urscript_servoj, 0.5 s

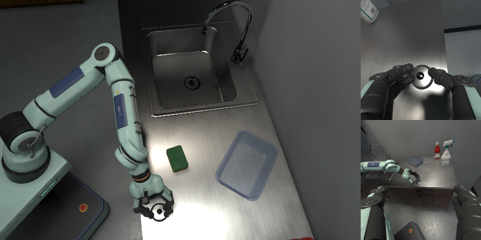R joints -30 -10 -13 112 14 55 28, 482 -65 1277, 39 75 -54, 77 -58 -25, 152, tips 0 -92 177, 15 90 178, -15 90 178. L joints -105 -52 -90 121 -102 60 81, 607 304 946, 53 -24 -81, -62 -77 -18, 33, tips 0 29 176, 15 -27 178, -15 -27 178. Torso joints 452. Camera 704 197 1973, -21 40 -89, 82 57 6
servoj([-0.5298, -0.1728, -0.2339, 1.9590, 0.2375, 0.9638, 0.4887]) # right
rq_move(0) # right
set_thumb([0.000, -0.092, 0.177]) # right
set_index([0.015, 0.090, 0.178]) # right
set_middle([-0.015, 0.090, 0.178]) # right
servoj([-1.8271, -0.9080, -1.5660, 2.1170, -1.7757, 1.0553, 1.4074]) # left
rq_move(199) # left
set_thumb([0.000, 0.029, 0.176]) # left
set_index([0.015, -0.027, 0.178]) # left
set_middle([-0.015, -0.027, 0.178]) # left
set_torso([0.452])

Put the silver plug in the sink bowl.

servoj([-1.8260, -0.9087, -1.5659, 2.1177, -1.7770, 1.0541, 1.4082]) # left
rq_move(213) # left
set_thumb([0.000, 0.025, 0.176]) # left
set_index([0.015, -0.022, 0.178]) # left
set_middle([-0.015, -0.022, 0.178]) # left
